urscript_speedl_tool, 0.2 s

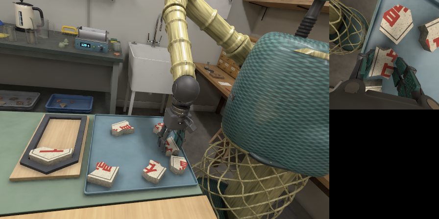R 113 447 536, -1 100 0, -93 -1 -36, 55. Camera 1306, 10 49 87, 98 -21 0

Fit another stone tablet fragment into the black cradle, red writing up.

speedl(in_tool([-0.005, 0.014, -0.098, 0.01, 0.00, 0.13]), a=5)
rq_move(159)
